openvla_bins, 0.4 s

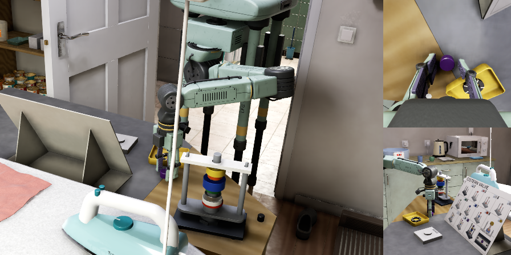R -82 134 1421, -8 90 43, -67 -37 64, 49. Camera 760, 8 -90 -43

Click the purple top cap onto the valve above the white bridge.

128 128 128 128 128 128 45
